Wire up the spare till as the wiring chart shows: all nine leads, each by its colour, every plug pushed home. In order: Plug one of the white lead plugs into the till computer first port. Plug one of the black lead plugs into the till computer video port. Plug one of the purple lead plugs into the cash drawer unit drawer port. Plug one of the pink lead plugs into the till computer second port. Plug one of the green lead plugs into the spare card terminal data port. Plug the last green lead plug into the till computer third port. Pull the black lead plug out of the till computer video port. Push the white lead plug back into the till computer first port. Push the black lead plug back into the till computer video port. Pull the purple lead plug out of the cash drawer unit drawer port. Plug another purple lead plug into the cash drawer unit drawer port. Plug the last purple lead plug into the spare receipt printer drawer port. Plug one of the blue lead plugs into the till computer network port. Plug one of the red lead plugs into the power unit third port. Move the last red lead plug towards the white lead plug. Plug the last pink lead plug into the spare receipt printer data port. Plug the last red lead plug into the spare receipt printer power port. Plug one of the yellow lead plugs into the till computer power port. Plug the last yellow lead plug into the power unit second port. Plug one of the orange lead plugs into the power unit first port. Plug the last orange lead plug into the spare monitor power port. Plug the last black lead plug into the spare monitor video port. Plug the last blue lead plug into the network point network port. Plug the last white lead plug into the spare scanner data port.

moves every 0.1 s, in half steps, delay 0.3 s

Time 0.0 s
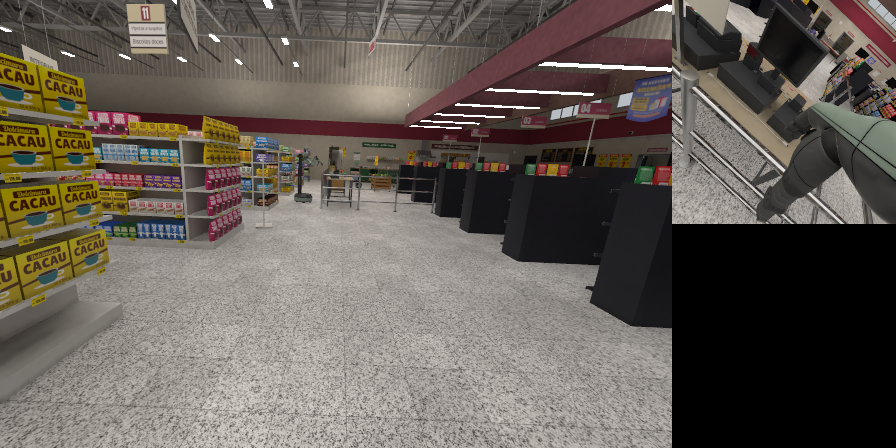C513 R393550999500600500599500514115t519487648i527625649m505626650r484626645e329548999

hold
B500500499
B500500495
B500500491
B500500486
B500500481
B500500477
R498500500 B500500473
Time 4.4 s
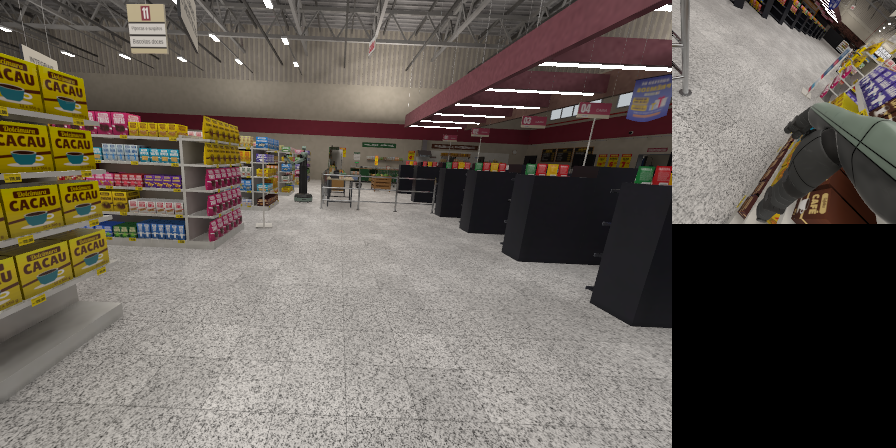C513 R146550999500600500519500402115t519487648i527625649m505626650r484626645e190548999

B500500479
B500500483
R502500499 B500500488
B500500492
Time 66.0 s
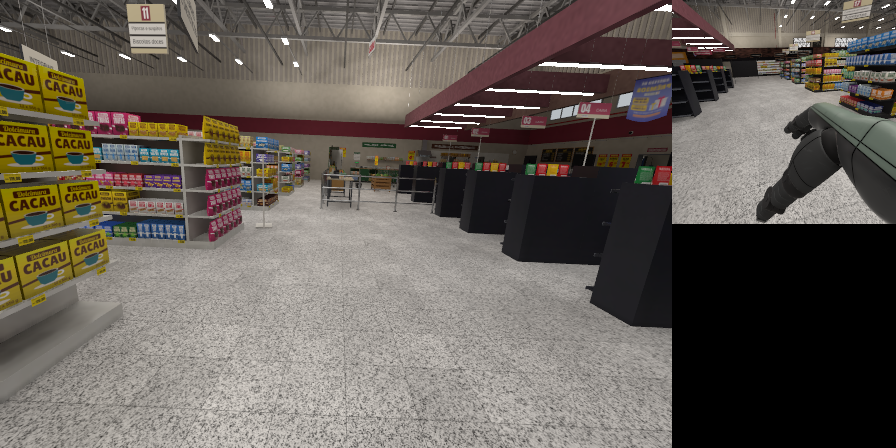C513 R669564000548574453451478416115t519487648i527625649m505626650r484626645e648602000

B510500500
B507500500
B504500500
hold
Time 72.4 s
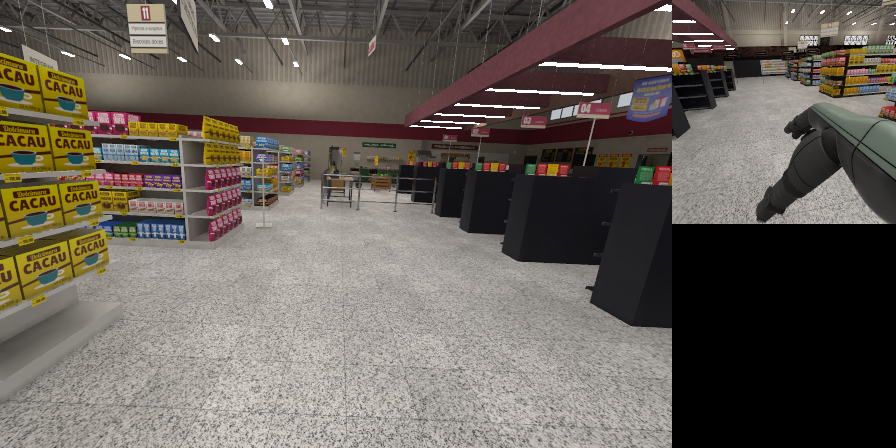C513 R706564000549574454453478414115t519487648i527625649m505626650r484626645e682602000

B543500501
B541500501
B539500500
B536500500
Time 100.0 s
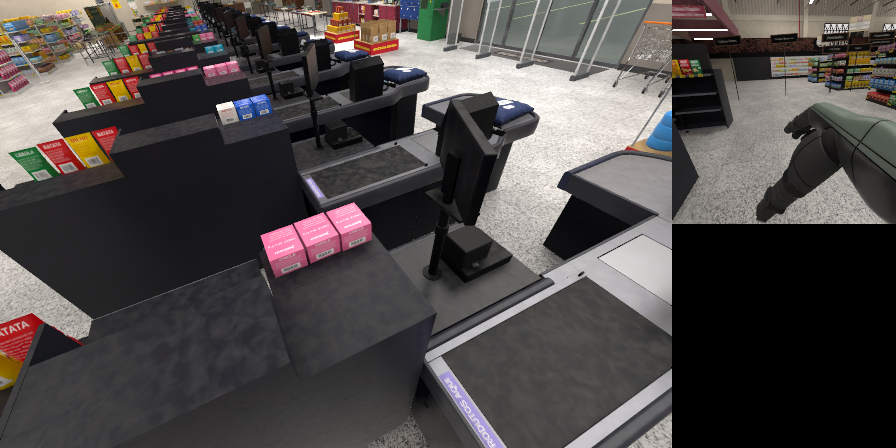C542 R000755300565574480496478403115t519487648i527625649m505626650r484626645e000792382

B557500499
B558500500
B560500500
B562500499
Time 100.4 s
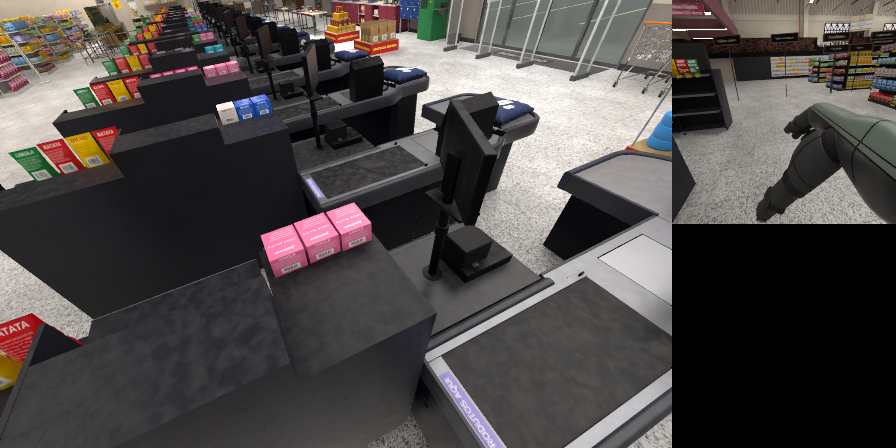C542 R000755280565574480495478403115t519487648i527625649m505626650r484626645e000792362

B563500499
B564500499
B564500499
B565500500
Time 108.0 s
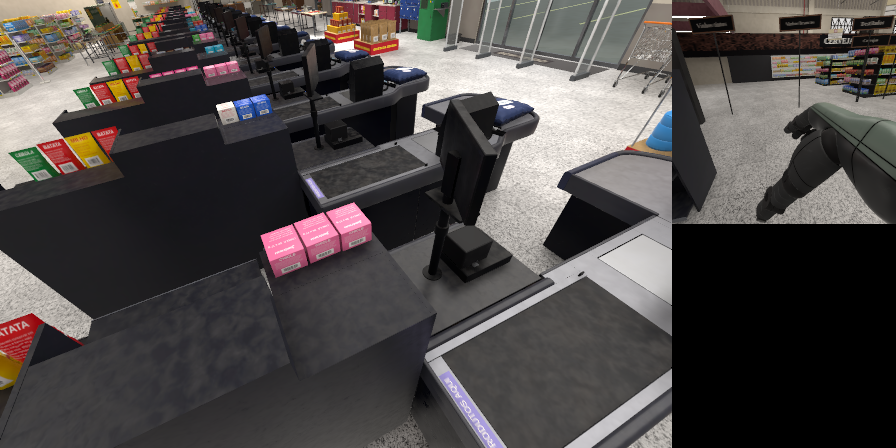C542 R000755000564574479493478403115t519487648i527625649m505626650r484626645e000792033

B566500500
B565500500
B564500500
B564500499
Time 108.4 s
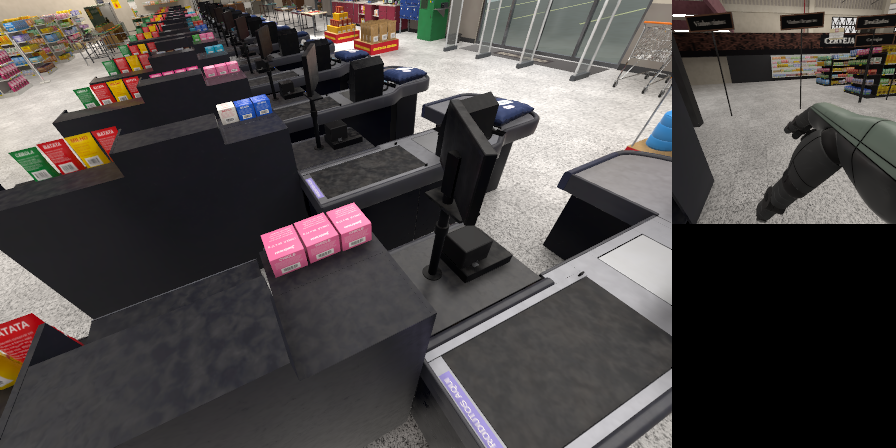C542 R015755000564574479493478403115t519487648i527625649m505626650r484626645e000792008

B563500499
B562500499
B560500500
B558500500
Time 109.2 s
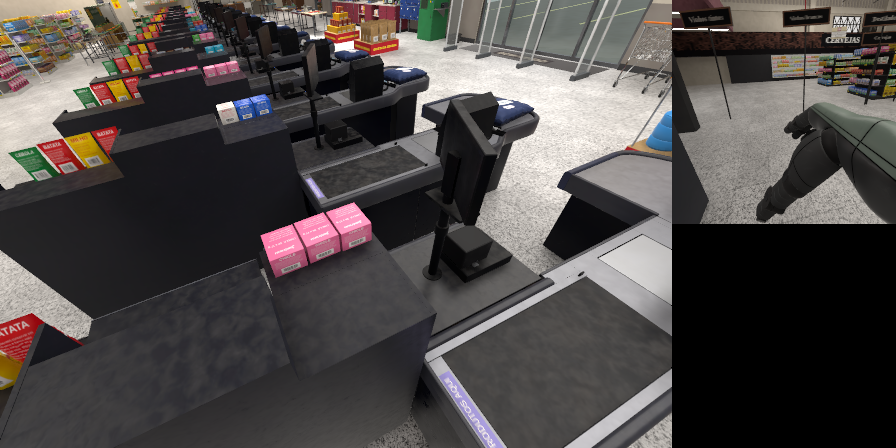C542 R044755000564574478493478403115t519487648i527625649m505626650r484626645e000792000

B548500500
B546500500
B543500499
B540500499
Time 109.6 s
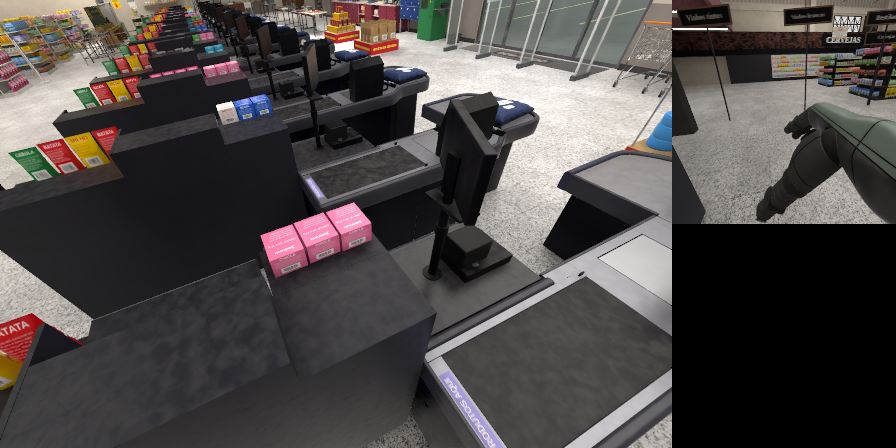C542 R056755000564574478493478403115t519487648i527625649m505626650r484626645e000792000

B537500500
B534500500
B531500500
B528500500
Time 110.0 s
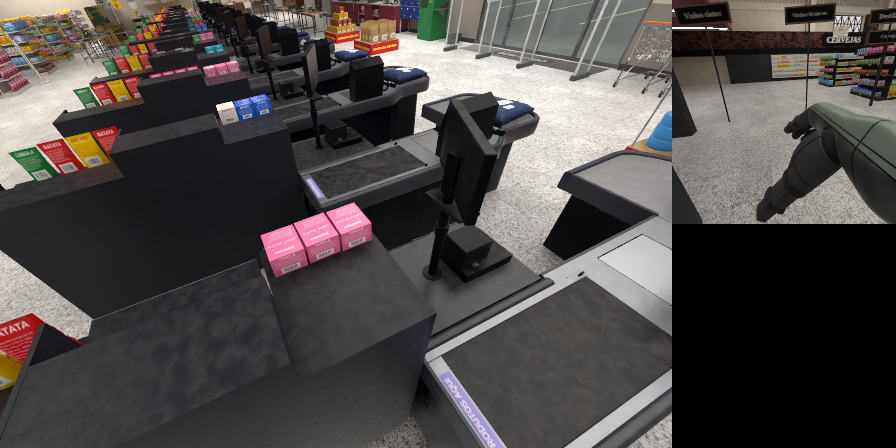C542 R066755000564574478493478403115t519487648i527625649m505626650r484626645e003792000

B525500500
B522500500
B518500500
B515500500
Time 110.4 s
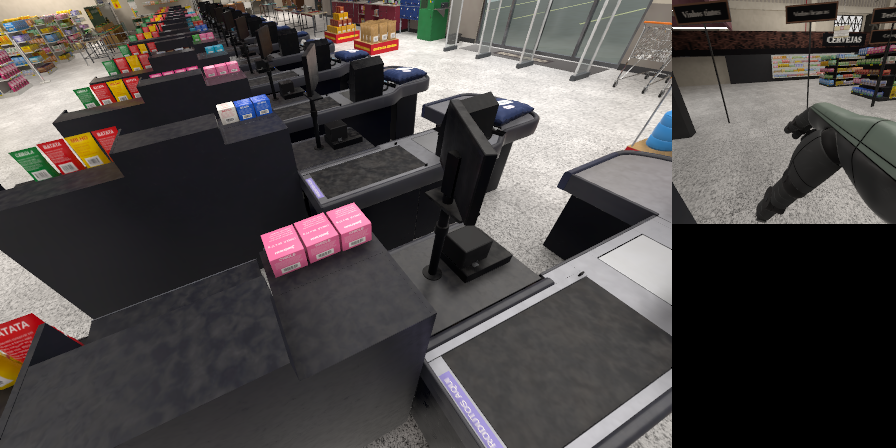C542 R074755000564574478493478403115t519487648i527625649m505626650r484626645e010792000

B512500500
B508500500
B504500500
hold
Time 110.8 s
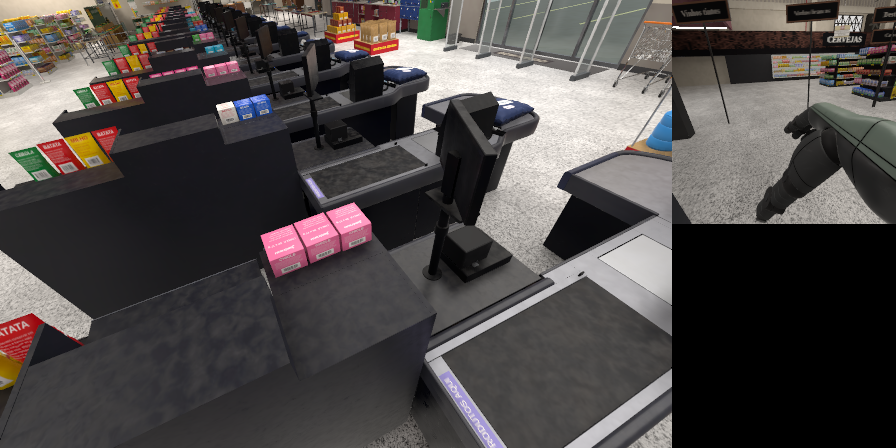C542 R078755000564574478493478403115t519487648i527625649m505626650r484626645e014792000

B502500500
B506500500
B510500500
B513500500
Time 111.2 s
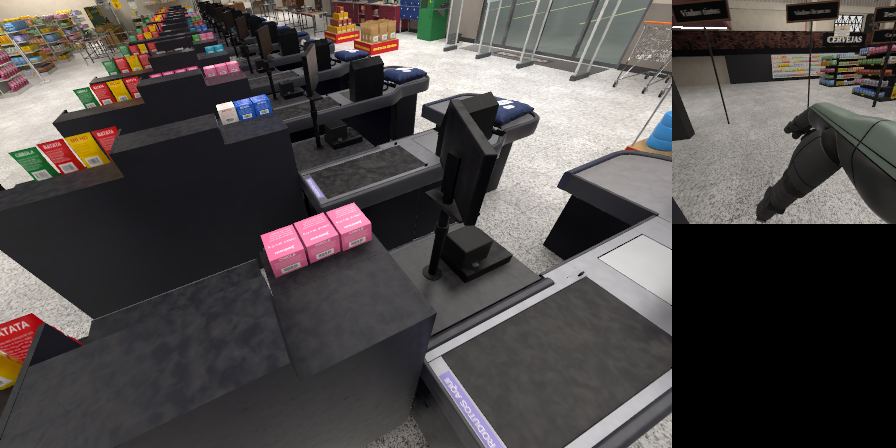C542 R079755000564574478493478403115t519487648i527625649m505626650r484626645e016792000

B516500500
B519500500
B522500500
B526500500
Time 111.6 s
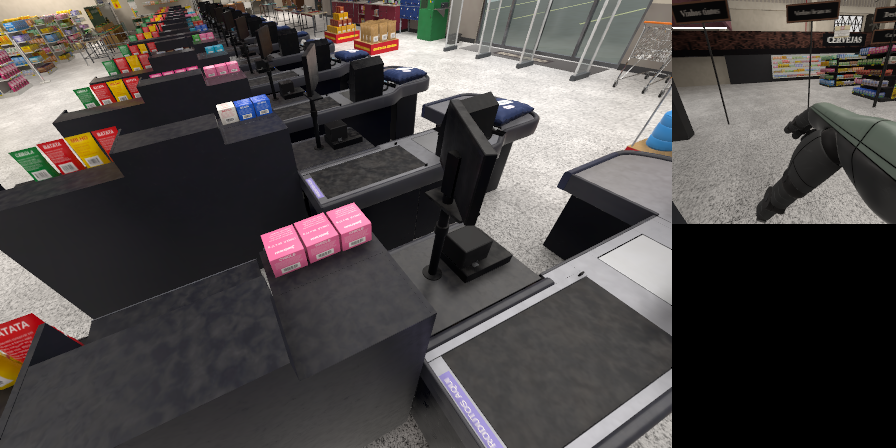C542 R081755000564574478492478403115t519487648i527625649m505626650r484626645e018792000

B529500500
B532500500
B535500500
B538500499
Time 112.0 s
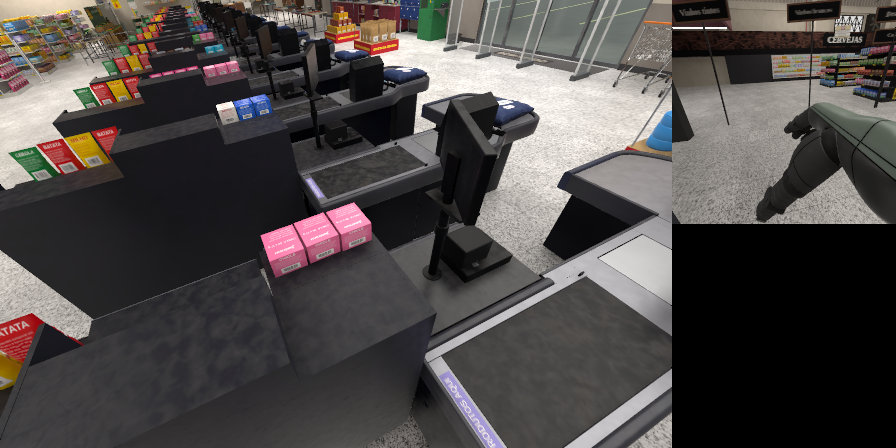C542 R086755000564574478492478403115t519487648i527625649m505626650r484626645e023792000

B540500499
B543500500
B546500500
B549500500
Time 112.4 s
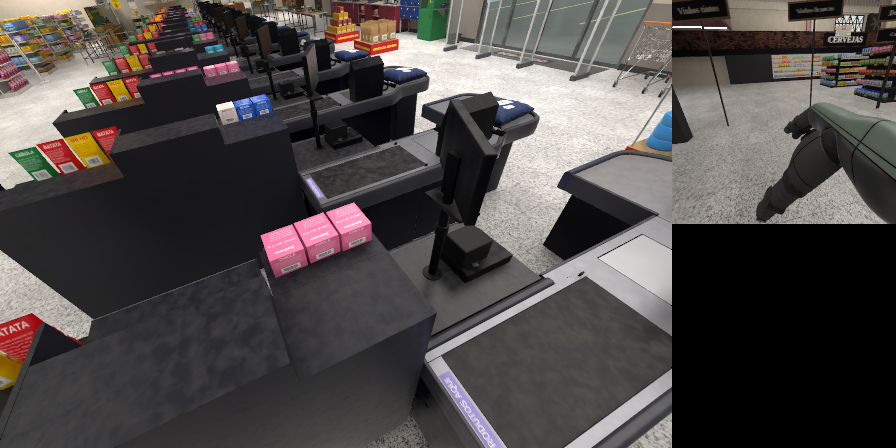C542 R095755000564574478492478403115t519487648i527625649m505626650r484626645e031792000

B551500500
B552500500
B554500500
B557500500
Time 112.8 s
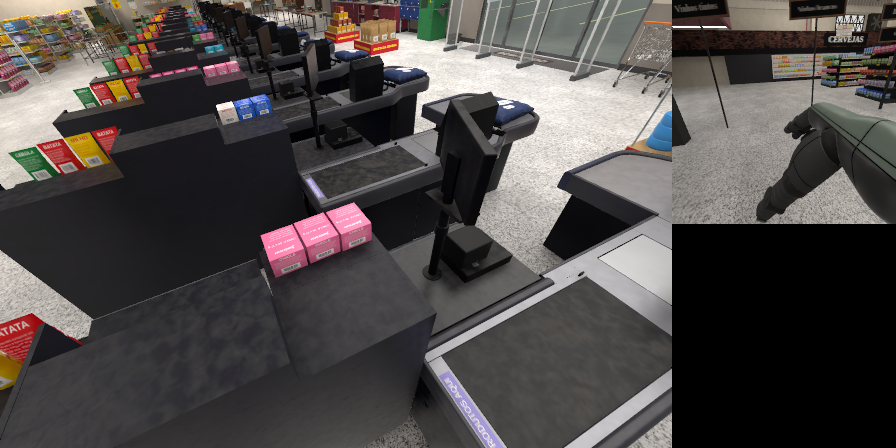C542 R105755000564574478492478403115t519487648i527625649m505626650r484626645e042792000

B559500500
B560500500
B561500500
B562500500
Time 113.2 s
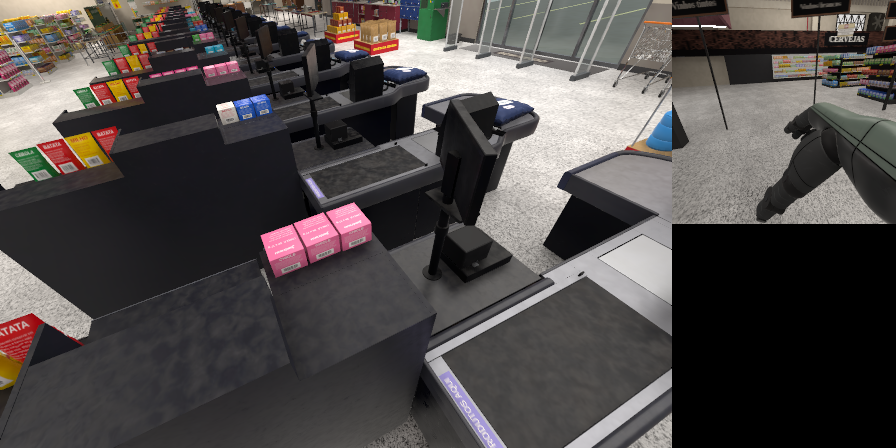C542 R118755000564574478492478403115t519487648i527625649m505626650r484626645e054792000

B564500500
B565500500
B565500500
B566500499
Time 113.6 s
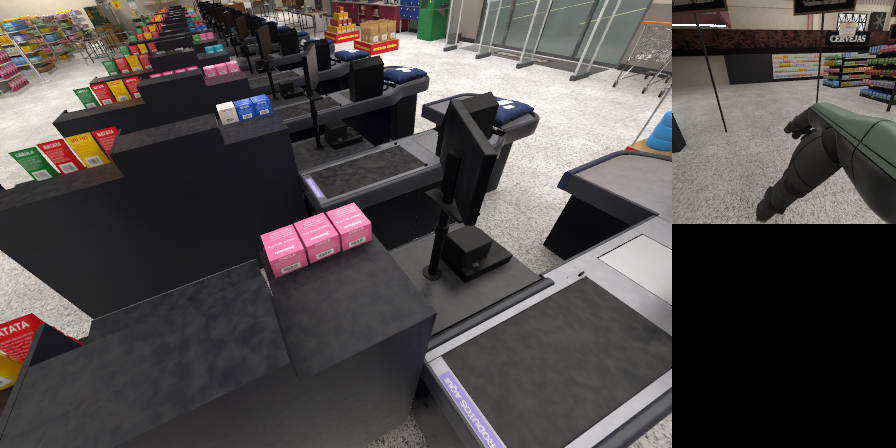C542 R132755000564574478492478403115t519487648i527625649m505626650r484626645e069792000

B566500499
B566500500
B567500500
B567500500
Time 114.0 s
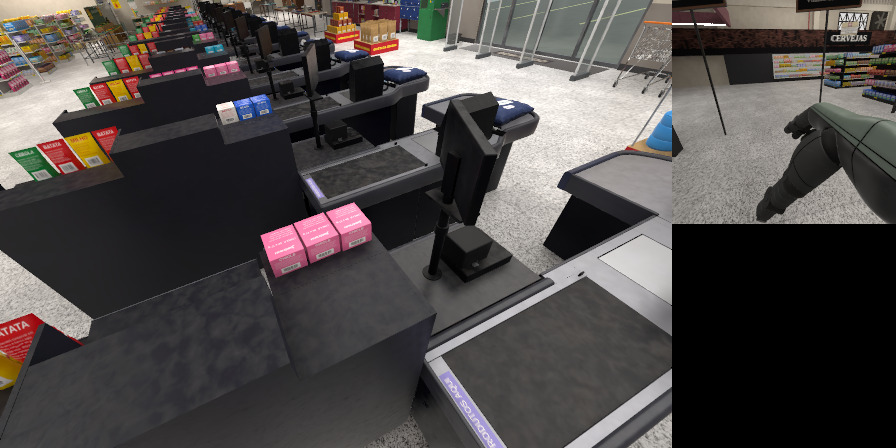C542 R148755000564574478492478403115t519487648i527625649m505626650r484626645e084792000

B566500500
B565500500
B565500500
B564500500
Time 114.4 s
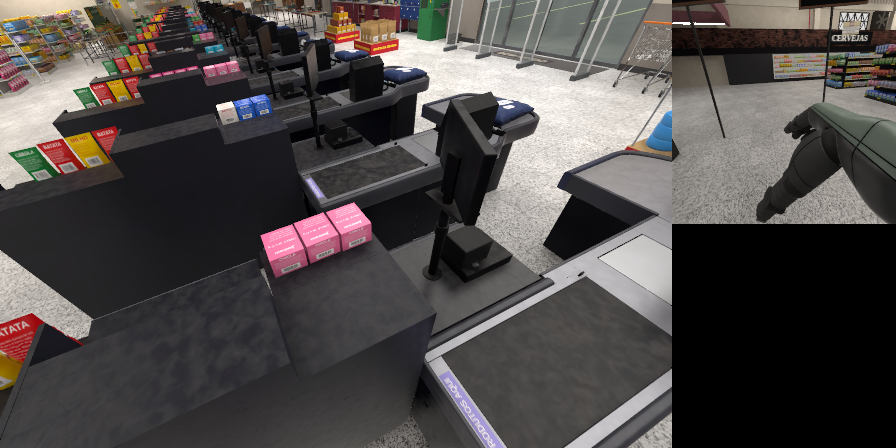C542 R163755000564574478492478403115t519487648i527625649m505626650r484626645e100792000

B563500500
B562500500
B561500500
B560500500
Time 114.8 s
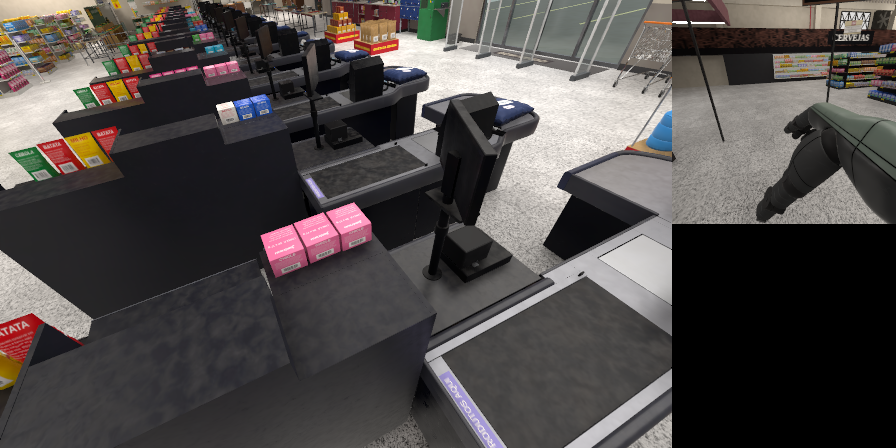C542 R178755000564574478492478403115t519487648i527625649m505626650r484626645e115792000

B558499500
B556499499
B554500501
B552500502
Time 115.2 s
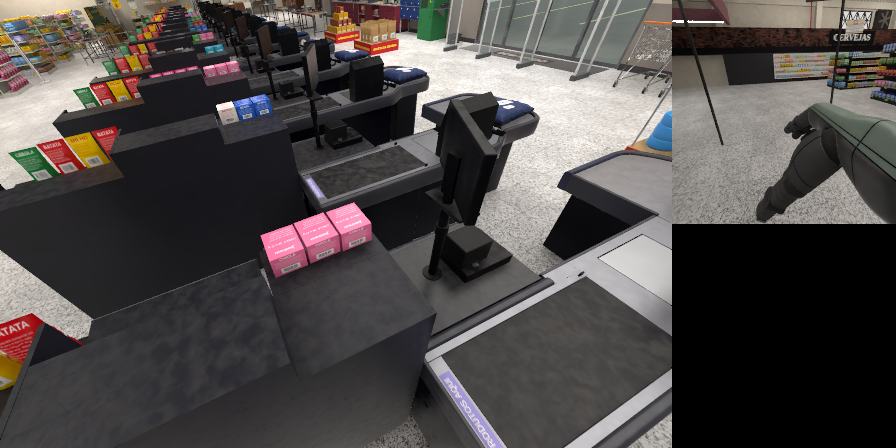C542 R193755000564574478492478403115t519487648i527625649m505626650r484626645e129792000

B549500500
B547500500
B545500500
B542500500
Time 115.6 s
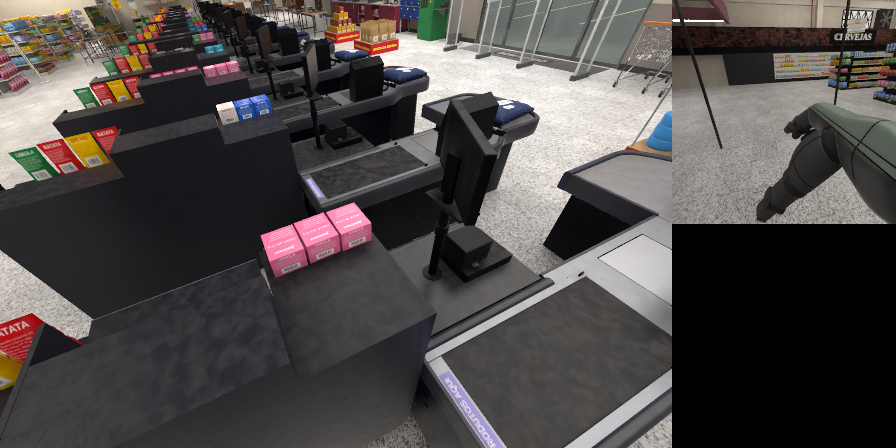C542 R205755000564574478492478403115t519487648i527625649m505626650r484626645e142792000

B540500500
B537500500
B534500500
B531500500
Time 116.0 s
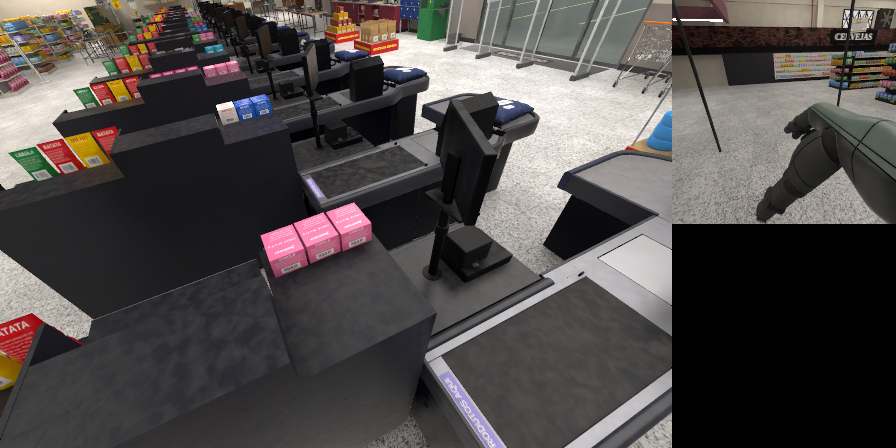C542 R216755000564574478492478403115t519487648i527625649m505626650r484626645e152792000

B528500500
B524500500
B521500500
B518500500
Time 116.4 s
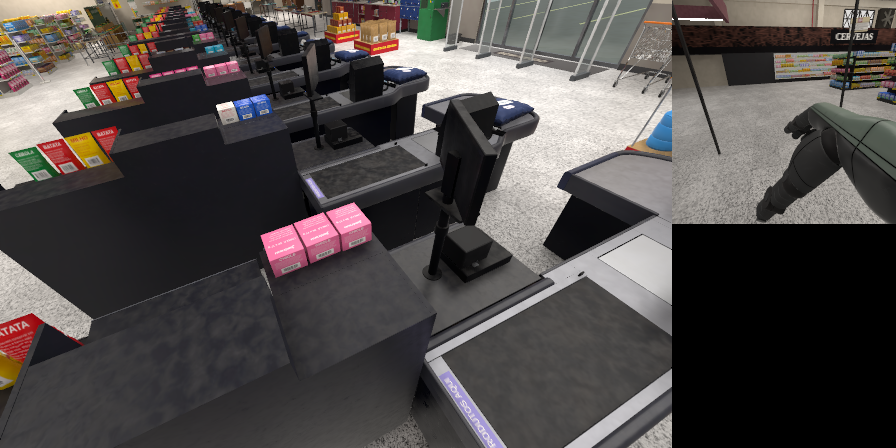C542 R224755000564574478492478403115t519487648i527625649m505626650r484626645e160792000

B515500500
B512500500
B508500500
B504500500
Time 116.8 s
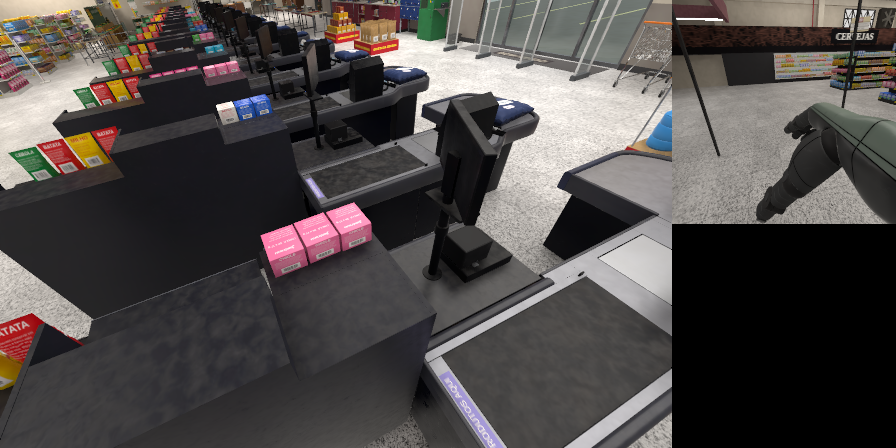C542 R229755000564574478492478403115t519487648i527625649m505626650r484626645e165792000

B502500500
B502500501
B505500503
B509500506
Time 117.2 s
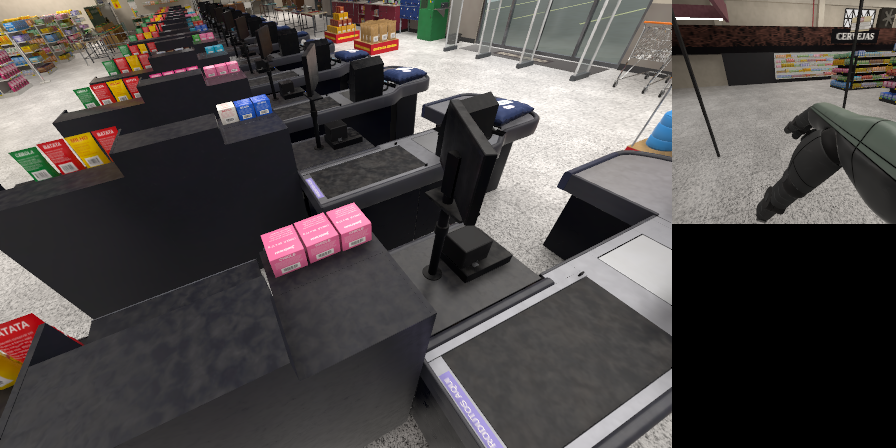C542 R231755000564574478492478403115t519487648i527625649m505626650r484626645e167792000

B512500508
B515500510
B518500513
B521500515
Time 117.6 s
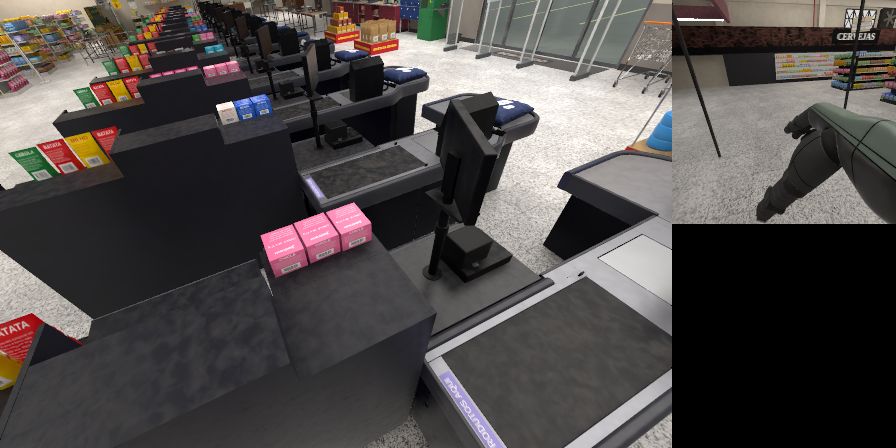C542 R233755000564574478493478403115t519487648i527625649m505626650r484626645e169792000

B525500517
B528500519
B531500522
B534501524
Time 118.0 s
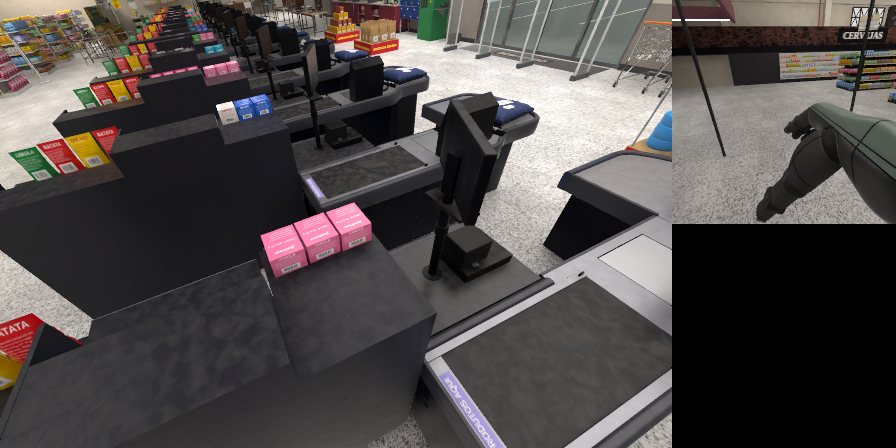C542 R241755000565574481497478403115t519487648i527625649m505626650r484626645e174792000

R502500501 B536501526
B539501525
B542501527
B544501530
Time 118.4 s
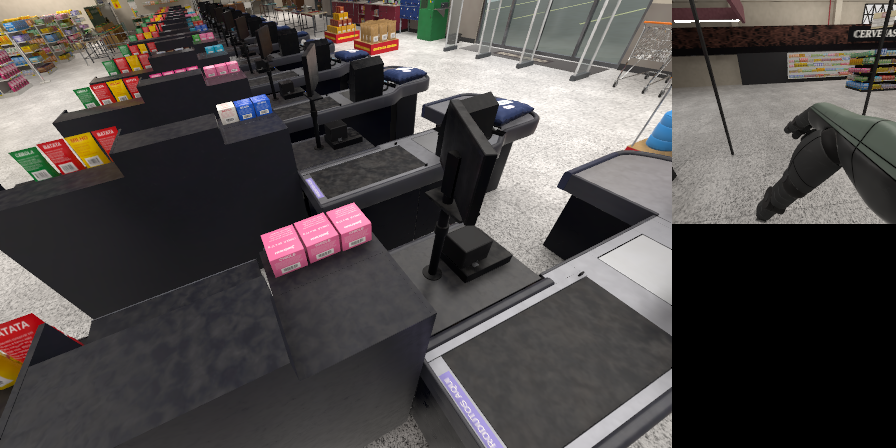C542 R257755000566574485503478403115t519487648i527625649m505626650r484626645e185792000

B547501532
B549501533
B551502534
B553502536
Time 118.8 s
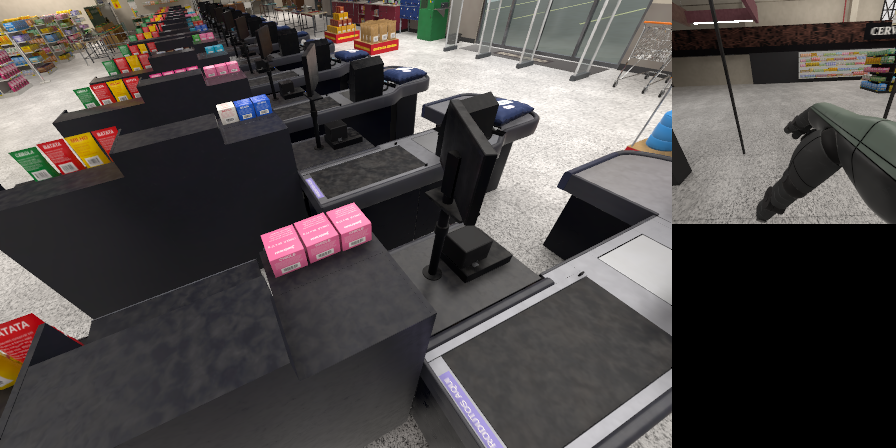C542 R278755000567574491511478403115t519487648i527625649m505626650r484626645e199792000

B555502536
B557502537
B559502539
B560502540
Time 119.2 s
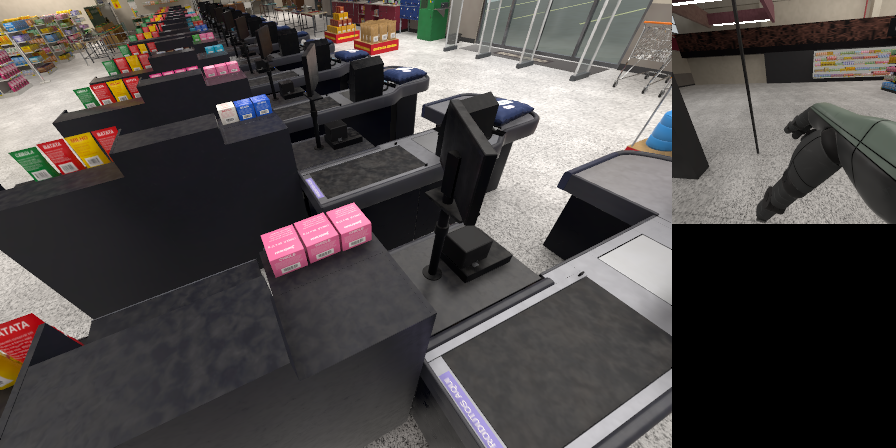C542 R304755000568574498522478405115t519487648i527625649m505626650r484626645e219792000

B562502541
B563503542
R502500501 B564503543
B564503542
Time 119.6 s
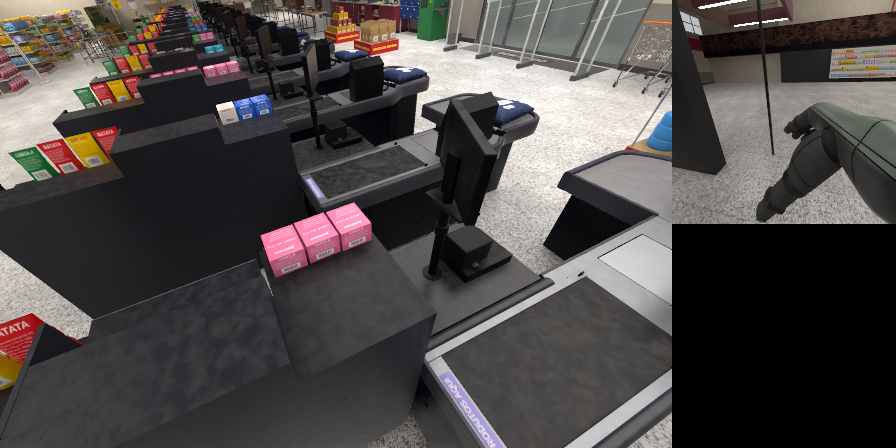C542 R335755000567574506533478408115t519487648i527625649m505626650r484626645e242792000

B565503542
B566503543
B567503543
B567503544
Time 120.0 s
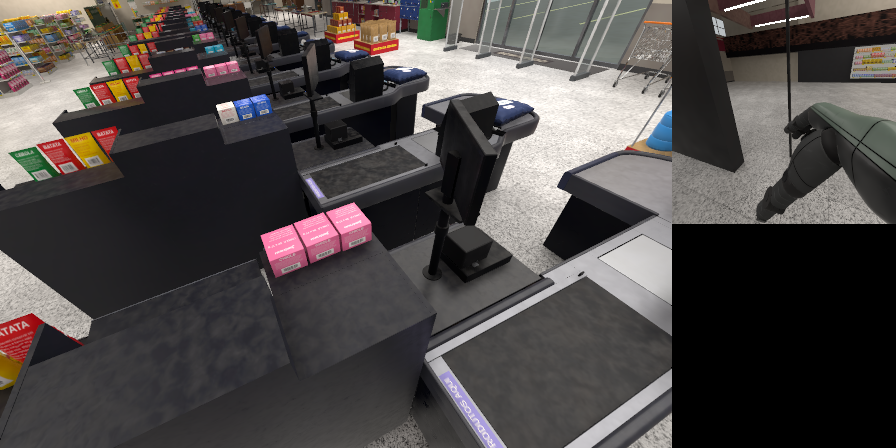C542 R369755000566574516545478414115t519487648i527625649m505626650r484626645e270792000

B567503544
B566503543
B566503543
B566503543
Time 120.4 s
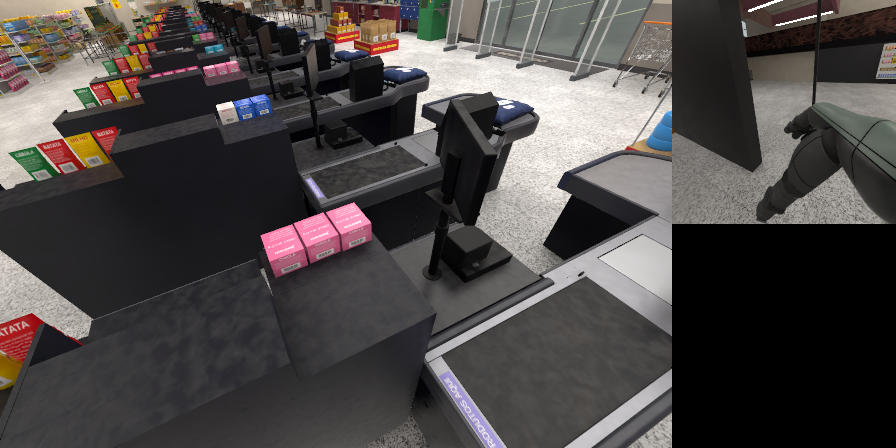C542 R403755000563574524557478421115t519487648i527625649m505626650r484626645e300792000

B566503543
B564503542
B563503542
B563503541
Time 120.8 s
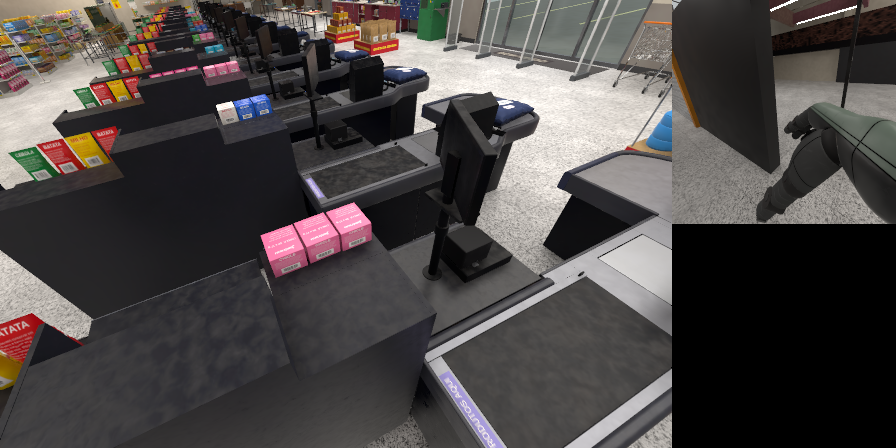C542 R435755000559574533567478429115t519487648i527625649m505626650r484626645e330792000

B562503540
B560502539
B558502537
B557502538
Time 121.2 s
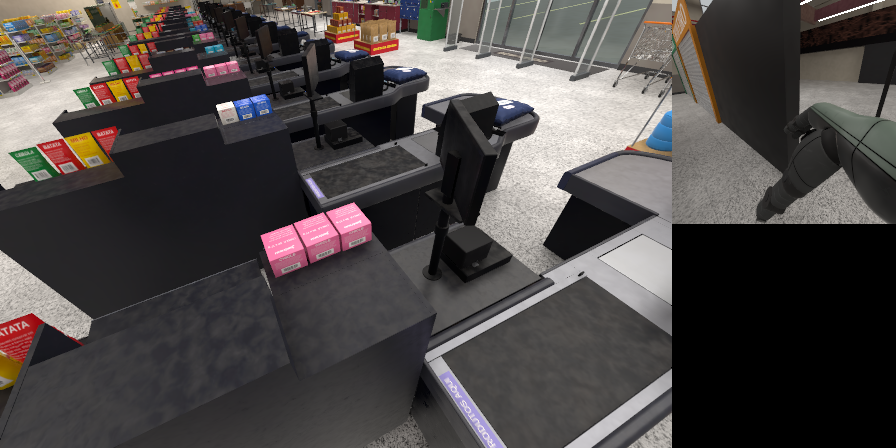C542 R465755000554574541576478439115t519487648i527625649m505626650r484626645e359792000

B556502537
B553502536
B551502534
B549502532
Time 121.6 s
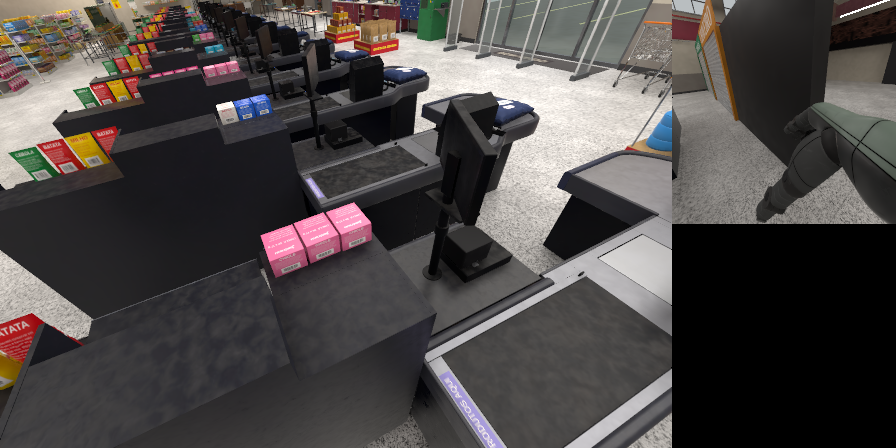C542 R490755000549574547583478449115t519487648i527625649m505626650r484626645e386792000

B547502530
B545502529
B542502527
B539501525
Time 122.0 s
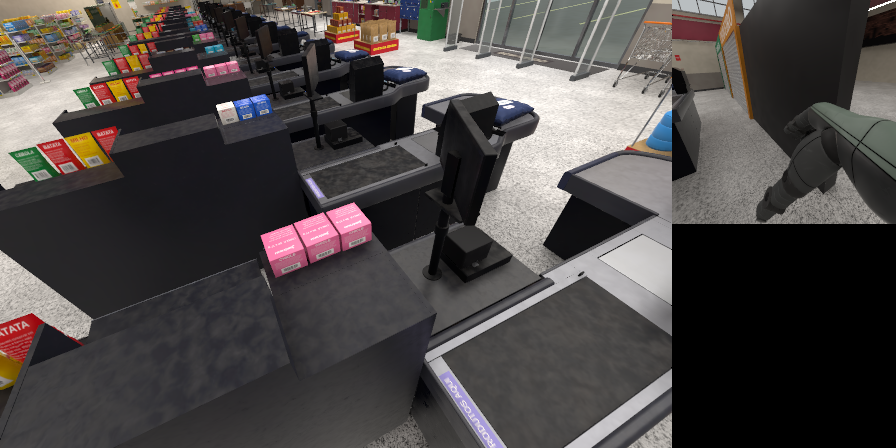C542 R510755000543574552588478458115t519487648i527625649m505626650r484626645e408792000

B536501522
B534501521
B531501519
B528501517
